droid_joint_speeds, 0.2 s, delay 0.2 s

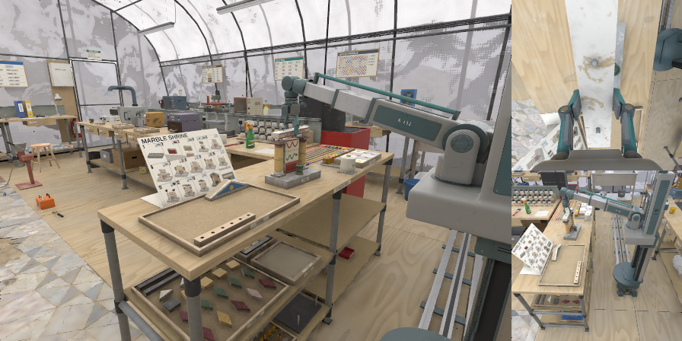R joints 4 105 139 139 -3 -105 -91, 760 -65 1113, -1 -5 -100, -100 7 0, 48. Torso joints 661. Base. Camera -16 1086 1294, 64 -72 -27, -75 -66 0

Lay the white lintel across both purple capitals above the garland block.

[0.03, -0.03, -0.007, -0.007, 0.10, 0.06, 0.04, 0.61, 0.000, 0.000, 0.000, 0.00]
